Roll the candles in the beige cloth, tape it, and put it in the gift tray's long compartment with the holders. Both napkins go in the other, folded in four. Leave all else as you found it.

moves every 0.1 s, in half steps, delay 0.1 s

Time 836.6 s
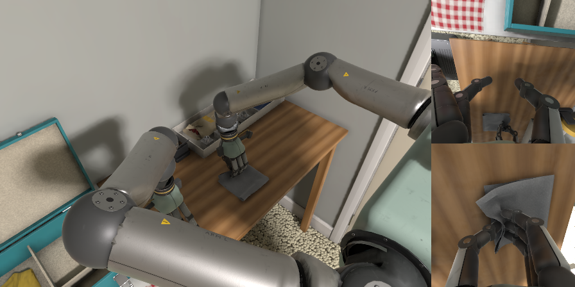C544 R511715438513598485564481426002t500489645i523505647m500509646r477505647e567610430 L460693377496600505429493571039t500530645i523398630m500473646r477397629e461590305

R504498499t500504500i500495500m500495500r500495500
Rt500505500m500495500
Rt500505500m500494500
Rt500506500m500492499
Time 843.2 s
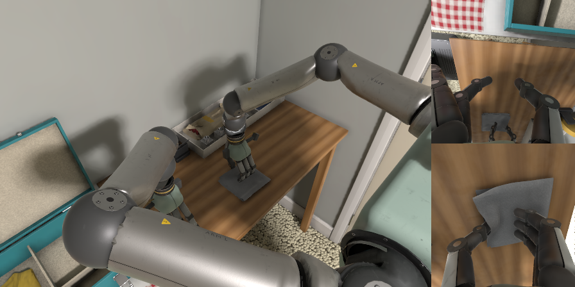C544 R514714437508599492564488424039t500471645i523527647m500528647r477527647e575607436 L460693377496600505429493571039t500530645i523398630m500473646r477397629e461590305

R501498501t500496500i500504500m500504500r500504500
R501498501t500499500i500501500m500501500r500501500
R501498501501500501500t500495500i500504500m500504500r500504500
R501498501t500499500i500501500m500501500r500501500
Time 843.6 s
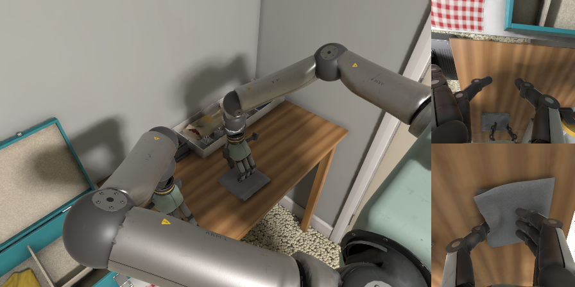C544 R514714437508599492564489424044t500468645i523530647m500530647r477530647e575607436 L460693377496600505429493571039t500530645i523398630m500473646r477397629e461590305

R499496501t500496500i500504500m500504500r500504500
R499496501501500501500t500499500i500501500m500501500r500501500
R498498504t500496500i500504500m500504500r500504500
R498498504501498501500t500498500i500501500m500501500r500501500
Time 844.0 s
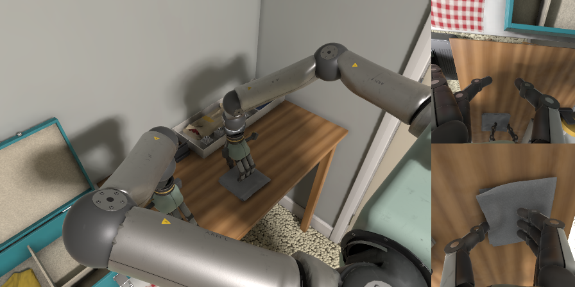C544 R513714437507600493564490424049t500466645i523532647m500533647r477532647e575606436 L460693377496600505429493571039t500530645i523398630m500473646r477397629e461590305

R498496504501498501500t500495500i500504500m500504500r500504500
R498496504t500499500i500501500m500501500r500501500
R497496503501498501500t500496500i500504500m500504500r500504500
R497496503t500499500i500502500m500501500r500501500
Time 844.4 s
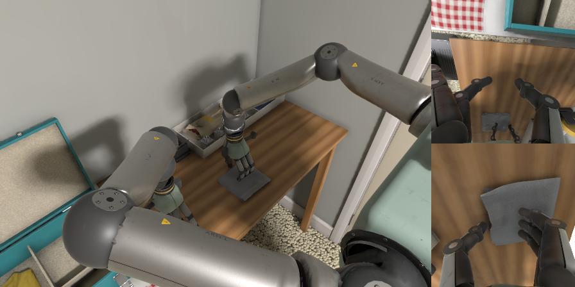C544 R512714439506600494565492424055t500463645i523535647m500535647r477535647e574606436 L460693377496600505429493571039t500530645i523398630m500473646r477397629e461590305

R500496503501500501500t500496500i500504500m500504500r500504500
R501498501501500501500t500498500i500501500m500501500r500501500
Rt500496500i500503500m500503500r500504500
hold
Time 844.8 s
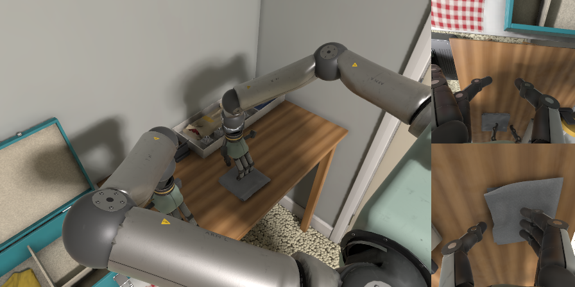C544 R511713440505600495565493425060t500460645i523538647m500538647r477538647e574606436 L460693377496600505429493571039t500530645i523398630m500473646r477397629e461590305

R501498499t500498500r500502500
hold
Rm500501500
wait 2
R506498495501498501500t500502500i500499500m500499500r500499500
R508498490503496503500t500504500i500498500m500498500r500498500
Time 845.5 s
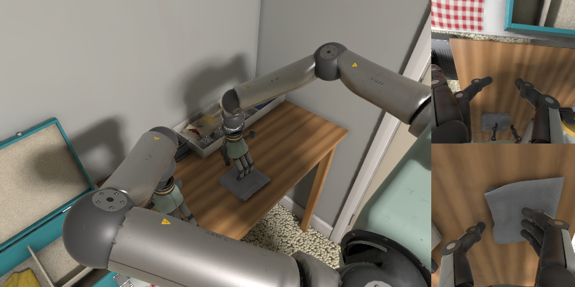C544 R511713440505600495565493425064t500458645i523540647m500540647r477540647e574606436 L460693377496600505429493571039t500530645i523398630m500473646r477397629e461590305

R512496486504496504500t500503500i500497500m500497500r500497500
R517496482504494504500t500503500i500498500m500498500r500498500
R517496480504494504500t500504500i500497500m500497500r500497500
R515494481504494504500t500503500
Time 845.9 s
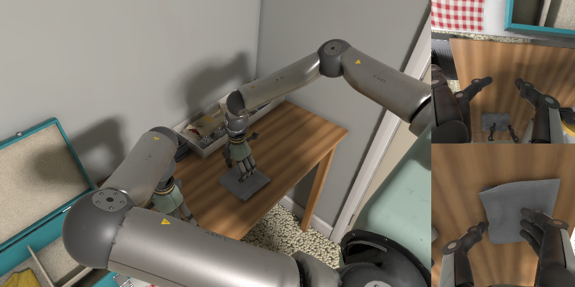C544 R513713437503600498568496426060t500461645i523538647m500538647r477538647e577605438 L460693377496600505429493571039t500530645i523398630m500473646r477397629e461590305

R511496488t500501500i500499500m500499500r500499500
R507500493501498501500t500504500i500497500m500497500r500497500
R506508495t500502500i500499500m500498500r500499500
R504512496m500499500
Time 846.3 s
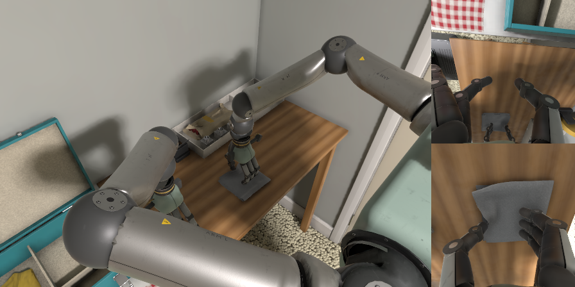C544 R515713434501600500570500429056t500463645i523536647m500536647r477536647e580603440 L460693377496600505429493571039t500530645i523398630m500473646r477397629e461590305

R503514497t500505499i500497500m500497500r500497500
R503514497t500500499i500498500m500499500r500498500
R504512499t500499500m500499500
R504506499
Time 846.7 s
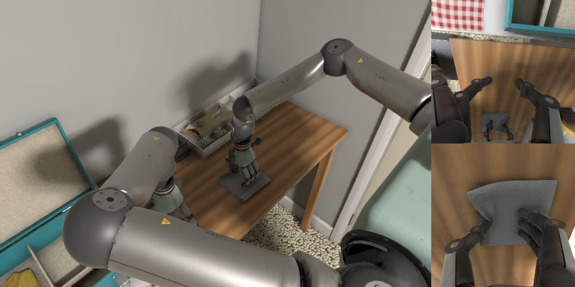C544 R516716434500600500571500429050t500466645i523534647m500534647r477534647e580605440 L460693377496600505429493571039t500530645i523398630m500473646r477397629e461590305

R506502495
R509500492
R513500488e500496500
R518500484
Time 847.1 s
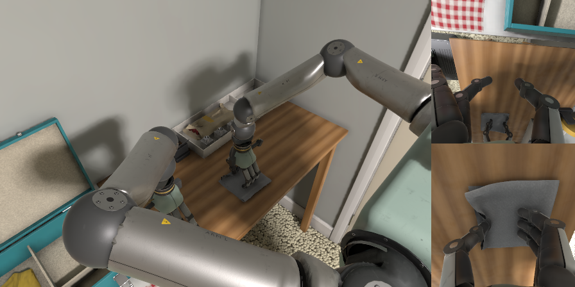C544 R516717433500600500570500429051t500465645i523533647m500533647r477533647e580606440 L460693377496600505429493571039t500530645i523398630m500473646r477397629e461590305

R521500478
R524500476
R527500473
R528500472
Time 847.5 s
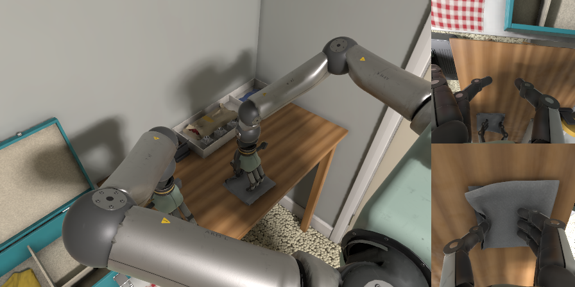C544 R520717429500600500571500429051t500465645i523533647m500533647r477533647e582605441 L460693377496600505429493571039t500530645i523398630m500473646r477397629e461590305

R530500470t500501500
R528500472r500501500
R528500472
R527500473
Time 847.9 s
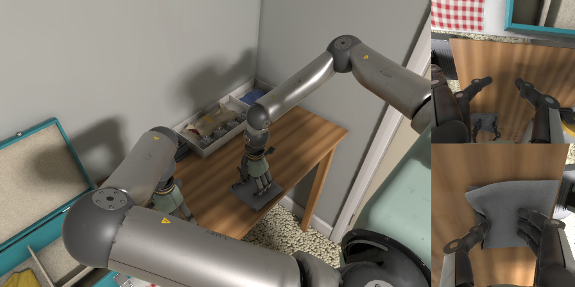C544 R526717423500600500570500429051t500465645i523533647m500533647r477533647e585605443 L460693377496600505429493571039t500530645i523398630m500473646r477397629e461590305

R522500477
R519500483
R515500487m500500499
R510500491
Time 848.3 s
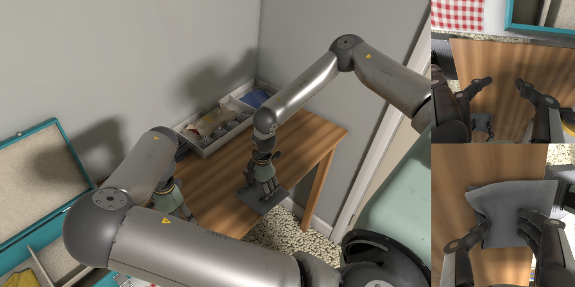C544 R530717418500600500571500429051t500465645i523533647m500533647r477533646e587605444 L460693377496600505429493571039t500530645i523398630m500473646r477397629e461590305

R506500495
hold
Rm500500501
hold
Rt500499500i500501500m500501501r500502501
R501500499503502503500m500501500
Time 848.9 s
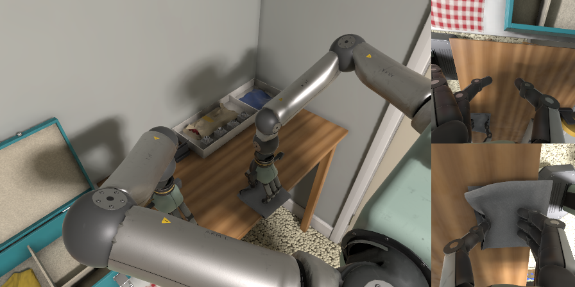C544 R532717417500600500570500429051t500465645i523533647m500533646r477533646e588605444 L460693377496600505429493571039t500530645i523398630m500473646r477397629e461590305

R501498499505502506500t500498500i500502500m500502500r500503500
R501496499508504509500m500503500r500503500
R500496500509504510500r500504500e503492500
R499494501508502509500t500496500i500505500m500506500r500506500
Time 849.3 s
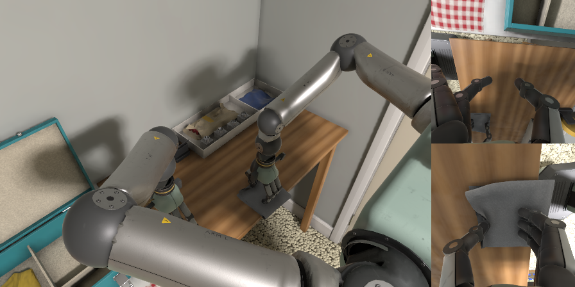C544 R532717417497600504569505428053t500464645i523534647m500535647r477535647e589604445 L460693377496600505429493571039t500530645i523398630m500473646r477397629e461590305

R496496504507500505500t500498500i500503500m500503500r500504500
R496496504505500503500t500495500i500505500m500505500r500506500
R497494505504500504500t500498500i500502500m500501500r500501500
R498494504505500506500t500495500i500504500m500504500r500503500
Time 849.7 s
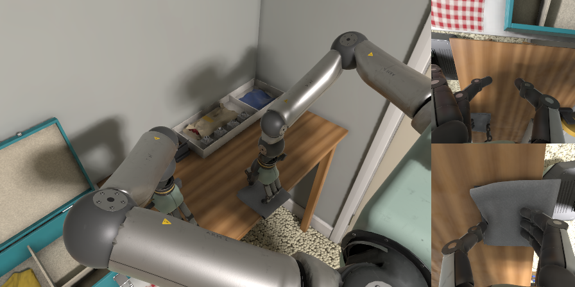C544 R531716418492599508568511428060t500461645i523538647m500539647r477540647e588603444 L460693377496600505429493571039t500530645i523398630m500473646r477397629e461590305

R500492500505500506500t500498500i500502500m500501500r500499500
R501488499508500506500t500495500i500505500m500504500r500503500
R503484497510500508500t500498500i500501500m500501500r500501500
R504484496509500510500t500495500i500504500m500504500r500504500
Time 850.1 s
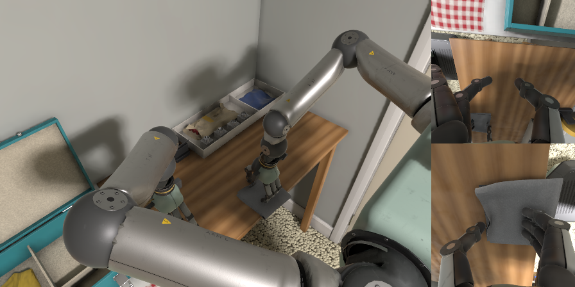C544 R530715418489599512568516428065t500458645i523541647m500541647r477542647e589602445 L460693377496600505429493571039t500530645i523398630m500473646r477397629e461590305

R504486496509500510500t500498500i500501500m500501500r500501500
R507486493510500508500t500497500i500503500m500503500r500502500
R512486489510500508500i500501500m500501500
R515486487508500509500t500499500
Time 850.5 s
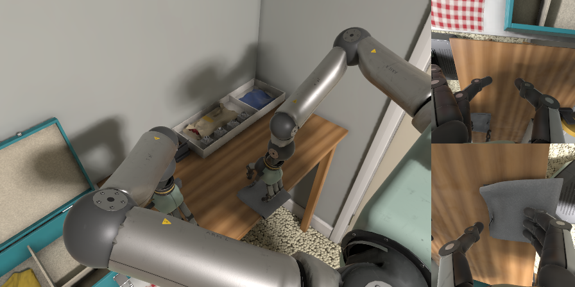C544 R531711418482596520566527430071t500455645i523544647m500544647r477544647e589600444 L460693377496600505429493571039t500530645i523398630m500473646r477397629e461590305

R517488482507500507500r500499500
R515490484507500505500r500499500
R512494489505500503500
R507496493
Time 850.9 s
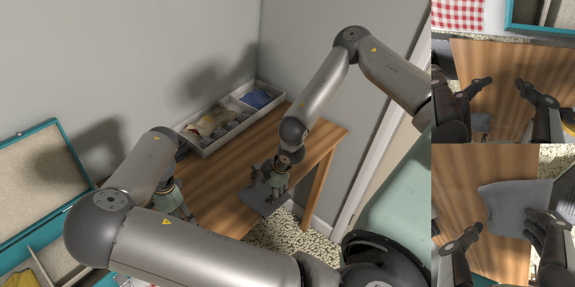C544 R534709415476594525565534432073t500454645i523544647m500544647r477544647e589599444 L460693377496600505429493571039t500530645i523398630m500473646r477397629e461590305

hold
hold
hold
R506500495t500501500i500499500m500499500
R512500489t500504500i500498500m500498500r500498500
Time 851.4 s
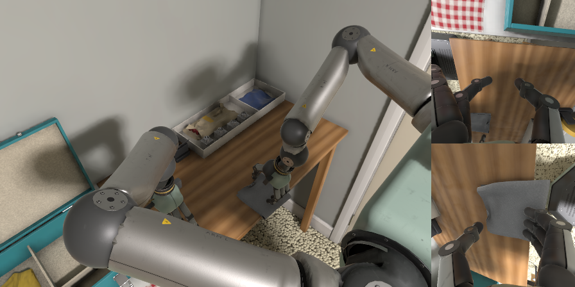C544 R535708414476594526564535432073t500454645i523544647m500544647r477544647e588598444 L460693377496600505429493571039t500530645i523398630m500473646r477397629e461590305

R519502483501498501500t500503500i500497500m500497500
R524504479501496501500t500503500i500498500m500498500
R527504476500496500500t500501500
R524504476t500504500i500496500m500496500r500496500e492502497
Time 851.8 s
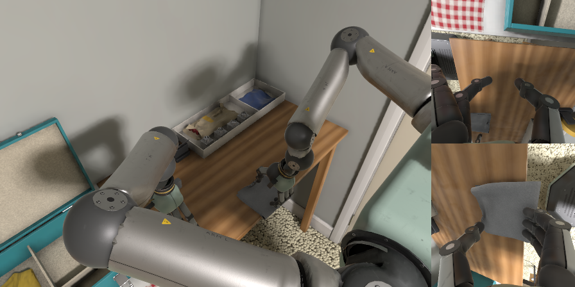C544 R538709411475593526565536433068t500456645i523542647m500542647r477542647e587599443 L460693377496600505429493571039t500530645i523398630m500473646r477397629e461590305

R521504478501498501500t500503500i500498500m500498500r500499500e486504494
R518504484t500504500i500498500m500498500r500498500e490504495
R516508485504500504500t500502500i500498500m500498500r500498500
R515510487507500507500t500505500i500495500m500495500r500495500
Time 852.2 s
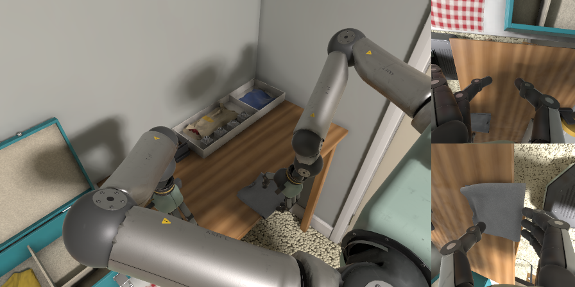C544 R542710407474593526566537434064t500459645i523540647m500540647r477541647e585600442 L460693377496600505429493571039t500530645i523398630m500473646r477397629e461590305

R515512487510500508500i500495500m500495500r500495500
R513512488511500509500t500505500i500495500m500495500r500495500
R512512489512500511500t500504500i500495500m500495500r500495500
R510512491511500512500i500498500m500498500r500498500
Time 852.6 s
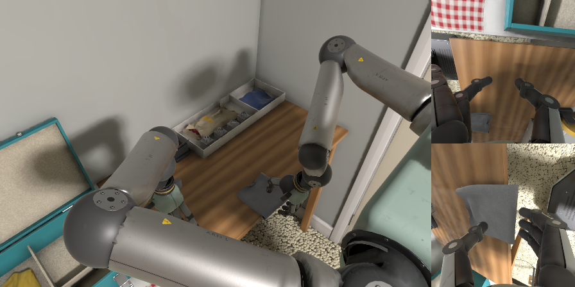C544 R545713404470590531564543436056t500463645i523536647m500536647r477536647e578604439 L460693377496600505429493571039t500530645i523398630m500473646r477397629e461590305

R505512493508500509500t500501500i500499500m500499500r500499500
R503512497507500505500t500501500i500499500m500499500r500499500
R501512499505500506500e470510479
R501512499505500506500t500499500e473506476
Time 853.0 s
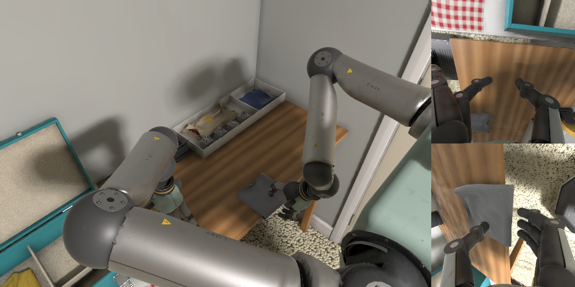C544 R546716403463585537561552440050t500465645i523533647m500533647r477534647e570609433 L460693377496600505429493571039t500530645i523398630m500473646r477397629e461590305

R500512500504500504500t500499500e484508485
R500512503504500504500i500501500m500501500r500501500
R498512504
R500510503503500503500
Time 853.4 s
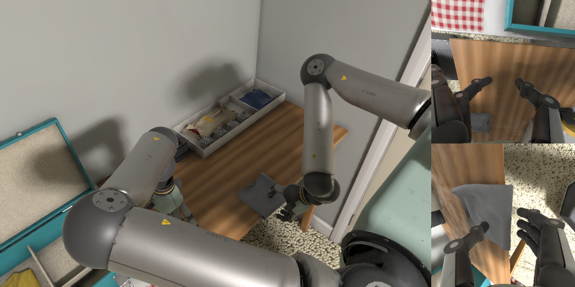C544 R545718403460583540559556442050t500465645i523533647m500533647r477533647e565611429 L460693376496600505429493571039t500530645i523398630m500473646r477397629e461590305

R498504504
R497502505503500503500r500499500
R494500508
R492500510t500501500
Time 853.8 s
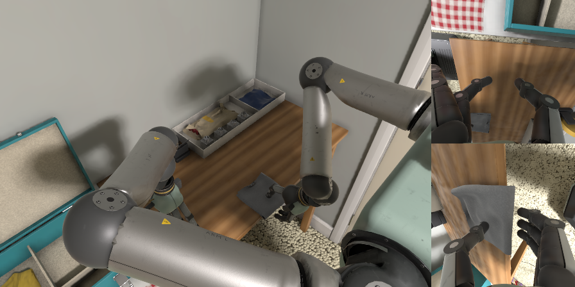C544 R544720405458581541557559443051t500465645i523533647m500533647r477534647e565612428 L460693377496600505429493571039t500530645i523398630m500473646r477397629e461590305

R492500510501500501500i500499500m500499500
R493500507t500502500i500498500m500498500r500498500
R496498504t500503500
Rt500504499i500498499m500498499r500497499
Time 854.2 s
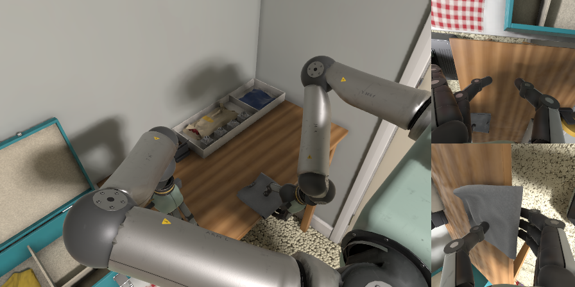C544 R542721407458580542557560443050t500466645i523533647m500533647r477533647e567612430 L460693377496600505429493571039t500530645i523398630m500473646r477397629e461590305

Rt500503500i500497500m500497500r500497500
R504496496t500503500i500498500m500498500r500498500
R506496495t500504499i500498500m500498500r500498500
R506496495t500502500i500498500m500498500r500498500
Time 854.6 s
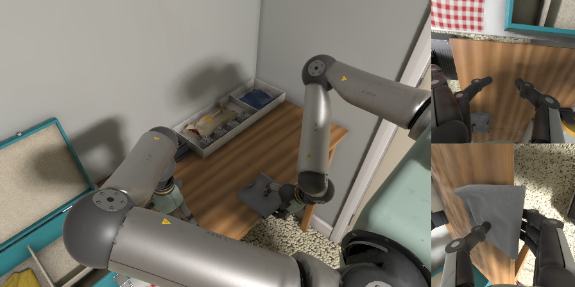C544 R542721407458580542557560443044t500469645i523530646m500530647r477530647e567612430 L460693377496600505429493571039t500530645i523398630m500473646r477397629e461590305

R506496495501500501500t500504500i500495500m500495500r500496500
Rt500502500i500499500m500499500r500499500
Rt500500501i500499500m500499500r500499500
hold
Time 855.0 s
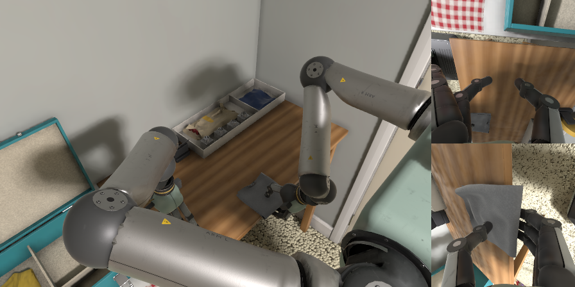C544 R542720406457580542557560444038t500472645i523527646m500527646r477527647e566612429 L460693377496600505429493571039t500530645i523398630m500473646r477397629e461590305

Rt500503500i500498500m500498500r500498500
Rt500502500i500499500m500499500r500499500
Rt500503499
R503498497t500502500i500499500m500499500r500499500
Rt500503500i500496500m500496500r500496500
R504498496t500503500i500495500m500495500
R506498495501500501500i500499500m500499500r500499500
R506496495503500503500t500505499i500499500m500499500r500498500e481498482
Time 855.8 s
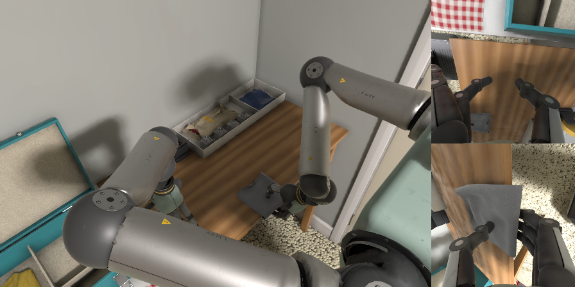C544 R543720406457580542556560444030t500476645i523524646m500524646r477523646e566612429 L460693377496600505429493571039t500530645i523398630m500473646r477397629e461590305

Rt500503500i500498500m500498500r500497500e477492475
R504496496504500502500t500504500i500495500m500495500r500495500e476492473
R506496495t500504500r500495500e475492472
R506498495501500501500i500495500m500495500r500496500e480488475
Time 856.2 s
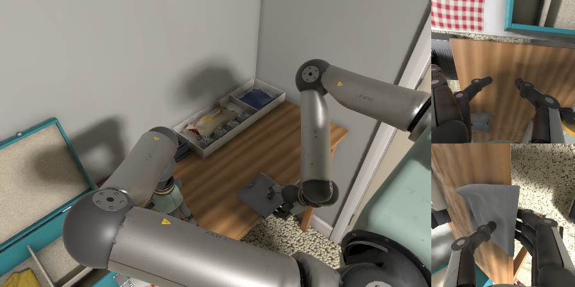C544 R543719406456578544556562445025t500479645i523521646m500521646r477521646e561611424 L460693377496600505429493571039t500530645i523398630m500473646r477397629e461590305

R507498496t500501500i500499500m500499500r500499500e483488481
R506496497t500504499i500498499m500498499r500498499
R504496496t500502500i500498500m500498500r500498500
Rt500503500i500496500m500496500r500496500
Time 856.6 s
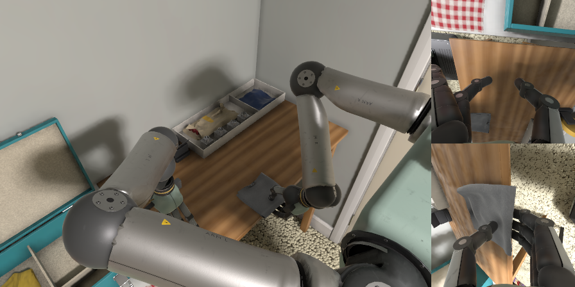C544 R544719405456578544555563445018t500482644i523518646m500518646r477517646e557610419 L460693377496600505429493571039t500530645i523398630m500473646r477397629e461590305

R506498497t500503501
R506498497i500496500m500496500r500496500
R504496496499500499500t500501500i500499500m500499500r500499500
R504496496t500504499i500498500m500498500r500498500
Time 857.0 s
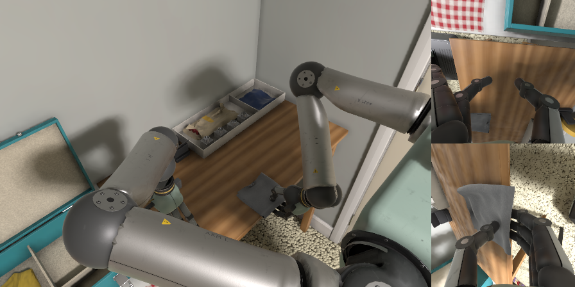C544 R544719405456578544555563445011t500485645i523514646m500514646r477513646e557610418 L460693377496600505429493571039t500530645i523398630m500473646r477397629e461590305

Rt500503500i500498500m500498500r500498500
R506498497499500499500t500504500i500496500m500496500r500496500
Rt500504500i500496500m500496500r500496500
Rt500504500i500496500m500496500r500496500
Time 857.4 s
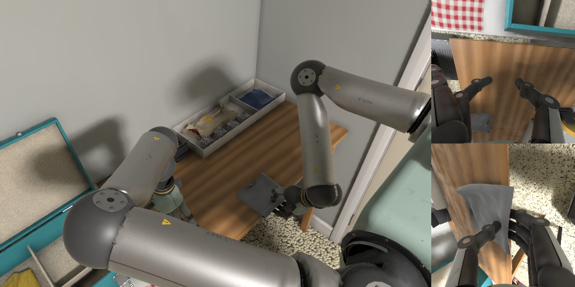C544 R545719404456579543556562445006t500488645i523512646m500512646r477511646e558609419 L460693377496600505429493571039t500530645i523398630m500473646r477397629e461590305

Rt500504500i500496500m500495500r500495500
Rt500504500i500495500m500495500
Rt500505500i500495500m500494500r500495500
Rt500506499i500495500m500493499r500495500
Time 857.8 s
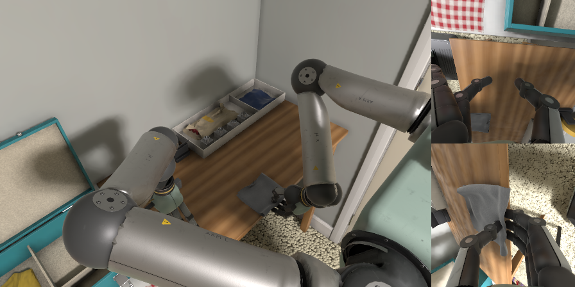C544 R545719404457579543556561444001t500490645i523507647m500509647r477506647e558608420 L460693377496600505429493571039t500530645i523398630m500473646r477397629e461590305

Rt500501499i500495500m500492499r500495500
Rt500505498i500499500m500494498r500499500
Rt500508497i500498499m500492497r500498499
hold
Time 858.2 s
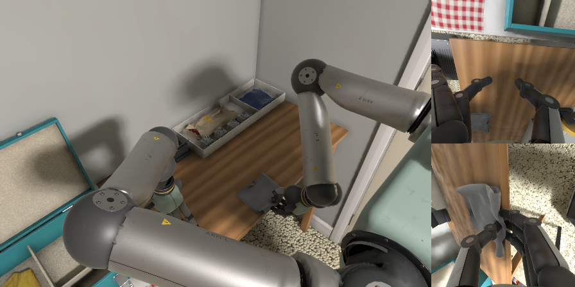C544 R545719404457579543556561444000t500490646i523502647m500508649r477502647e558608420 L460693377496600505429493571039t500530645i523398630m500473646r477397629e461590305

hold
hold
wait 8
R503494497
R503490497499502499500
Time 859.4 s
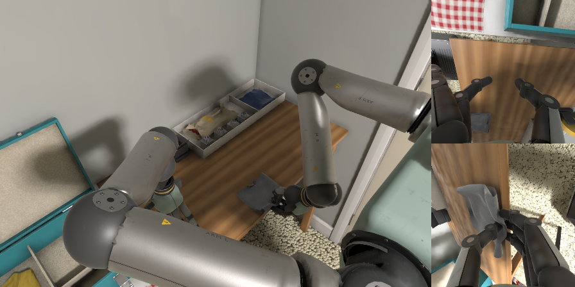C544 R545719404457579543556561444000t500491646i523502646m500509649r477502646e558608420 L460693377496600505429493571039t500530645i523398630m500473646r477397629e461590305

R503484497
R501480499499500496500
R501476499
R501474501497500497500
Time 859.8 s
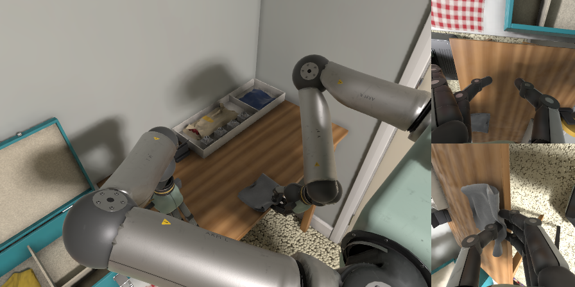C544 R545716404458580543557560444000t500491646i523502646m500509649r477502646e559605421 L460693377496600505429493571039t500530645i523398630m500473646r477397629e461590305

R497468505
R494466511499500499500
R488464514496500498500
R486462515
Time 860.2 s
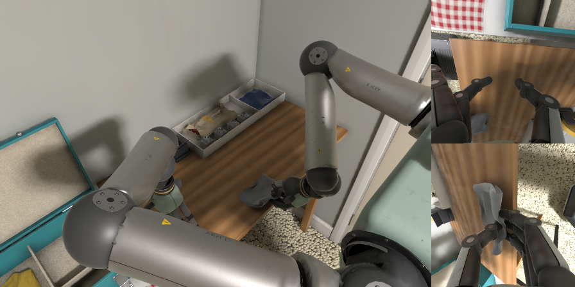C544 R544709405460581542558558443000t500491646i523502646m500509649r477502646e563598424 L460693377496600505429493571039t500530645i523398630m500473646r477397629e461590305

R485462516499500499500
R485464516497500497500
R483464520e547462525
R480464523497500500500
